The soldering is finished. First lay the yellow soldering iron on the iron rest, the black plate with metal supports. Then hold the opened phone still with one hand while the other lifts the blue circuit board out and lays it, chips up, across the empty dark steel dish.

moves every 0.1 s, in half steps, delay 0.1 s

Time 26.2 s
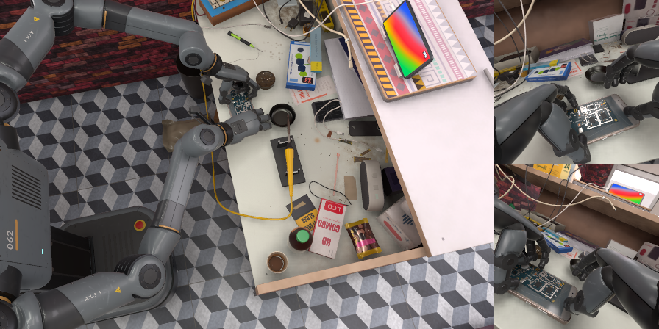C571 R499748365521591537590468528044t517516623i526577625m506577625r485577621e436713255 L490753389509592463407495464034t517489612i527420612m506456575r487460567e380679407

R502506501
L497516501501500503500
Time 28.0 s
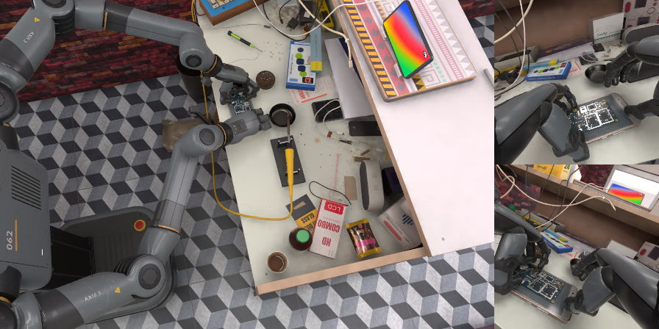C571 R499748365521591537590468528044t517517624i526577625m506577625r485577621e436713255 L490754389509593463407495463028t517483608i527422609m506456569r487460561e380679407

hold
hold
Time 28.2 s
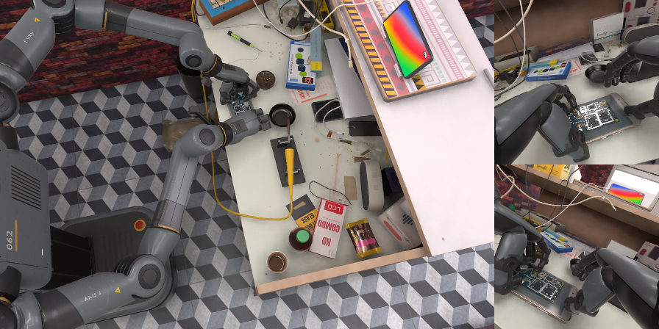C571 R499748365521591537590468528044t517516623i526577625m506577625r485577621e436713255 L490754389509593463407495463028t517483608i527422609m506456567r487460559e380679407

R503504499t499498500 L497506501m500500497r500499498
L497500501
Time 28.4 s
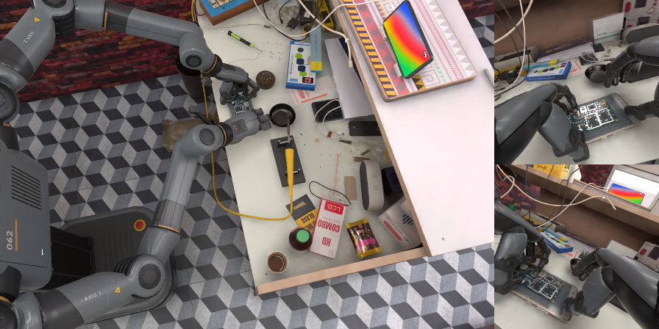C571 R499748365521591537590468528044t517516623i526577625m506577625r485577621e435713255 L490754389509593463407495463028t517483608i527422609m506456566r487460558e380679407

R502506501 L497494501
L500486500m500499499r500498499
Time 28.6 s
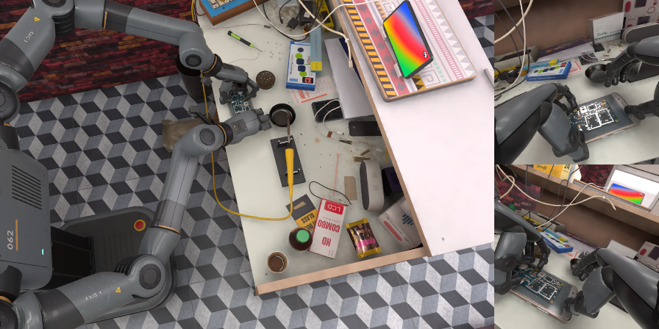C571 R499748365521591537590468528044t517516623i526577625m506577625r485577621e436714255 L490753390509593463407494463028t517483608i527422609m506456564r487459557e380679407

R503504499t499498501 L505478503
Rt499498501 L508478506
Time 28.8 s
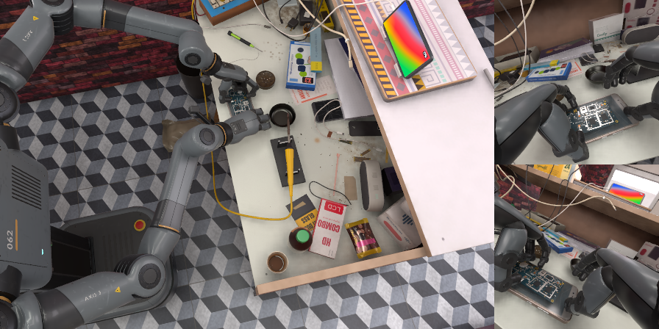C571 R499748365521591537590468528044t516516623i526577625m506577625r485577621e435714255 L490751390509593463407494463028t517483608i527423609m506456564r487458557e380678407

L515480511500498500500
L523480517
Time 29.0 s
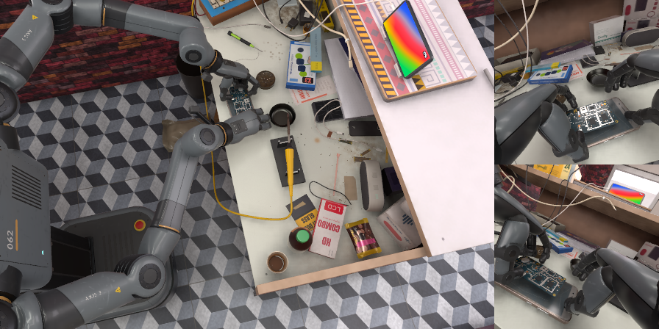C571 R499748365521591537590468528044t516516624i526577625m506577625r485577621e436713255 L491749390509593463407494463028t517483608i527423609m506455563r486457556e380677407

L535482520500496500500
L545486521500496500500
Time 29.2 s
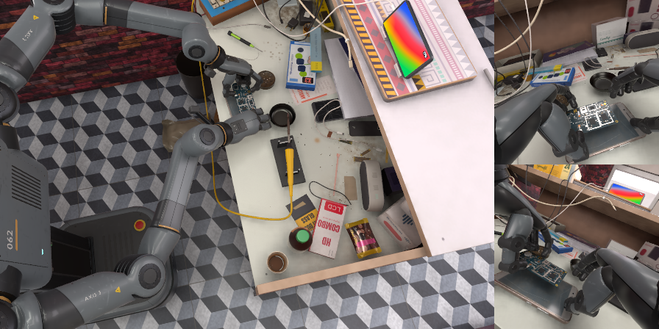C571 R499748365521591537590468528044t516516624i526577625m506577625r485577621e436713255 L493747393509593463408494462028t517483608i527423609m506455563r486457556e381677407

Rt500499500 L555492519500496500500
L561498515502496501500
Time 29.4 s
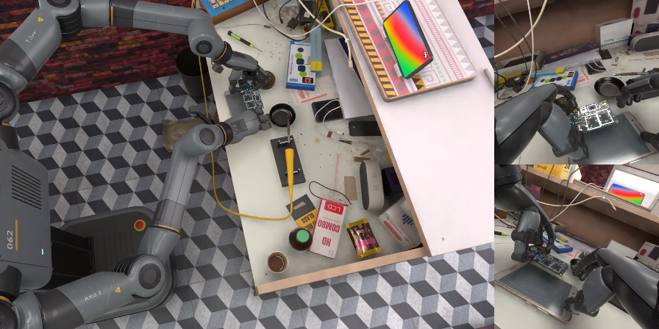C571 R499748365521591537590468528044t516516624i526577625m506577625r485577621e436713255 L499745395510592463408494461028t517483608i527423609m506455563r486457556e385679405

L564502505502496501500
R503506499500500500500 L561504493
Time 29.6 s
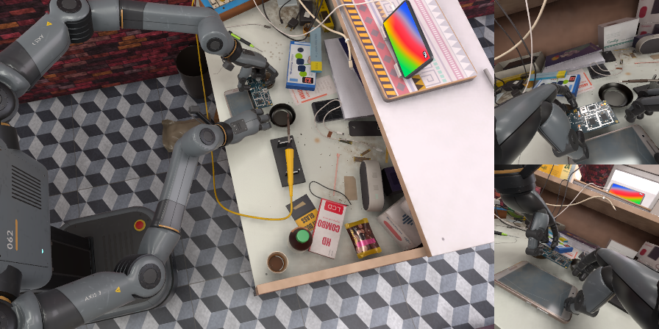C571 R499748365521591537590468528044t517516624i526577625m506577625r485577621e436713255 L505745396509593463409493460028t517483608i527423609m506455564r486457556e391681403

L554504479501498498500
L546504468
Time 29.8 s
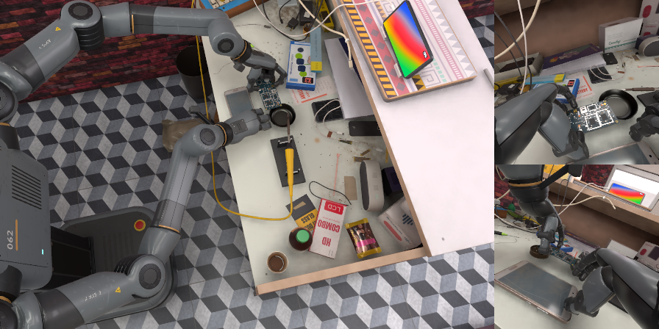C571 R499748365521591536590468528044t517516624i526577625m506577625r485577621e436713255 L512746395510592463409493459028t517483608i527423609m506455564r486457556e397683399

L536504459
R502504501 L528504458
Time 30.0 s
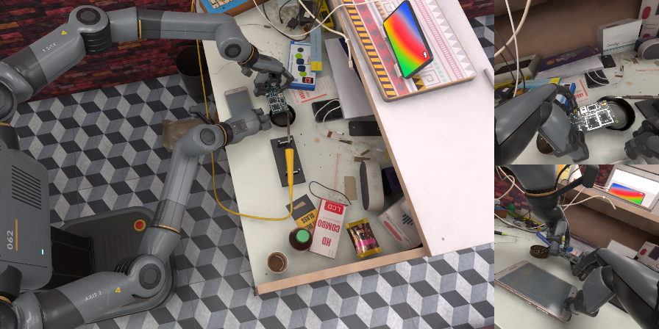C571 R499748365521591536590468528044t517516624i526577625m506577625r485577621e436713255 L516746391510592463409493459028t517483608i527423609m506455564r486457556e402684396

L521502459
L515500463
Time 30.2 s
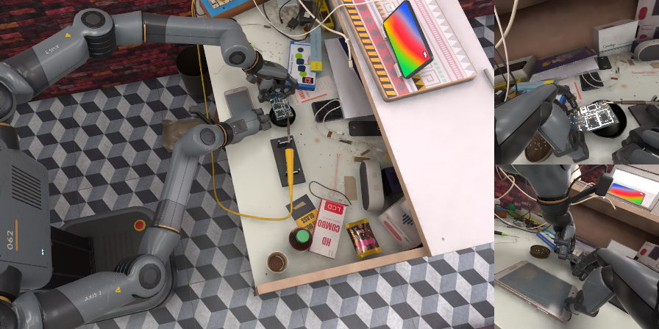C571 R499748365521591536590468528044t517516624i526577625m506577625r485577621e436713255 L519746386510592463409494459028t517483608i527423609m506455564r486457556e405684394

L508502468
Rt499500500 L506500478
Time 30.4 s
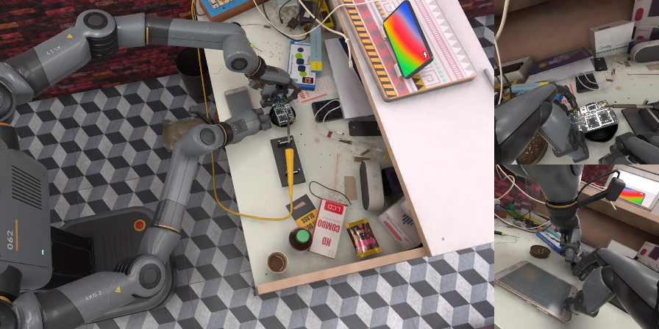C571 R499748365521591536590468528044t517516624i526577625m506577625r485577621e436713255 L520746382510592463409494459028t517483608i527423609m506455564r486457556e406683393

L503500488
hold
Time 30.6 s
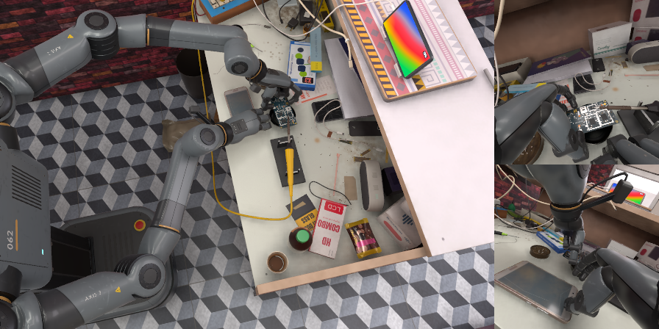C571 R499748365521591536590468528044t517516624i526577625m506577625r485577621e436713255 L521746380510592463409494458028t517483608i527423609m506455564r486457556e407683393

hold
hold
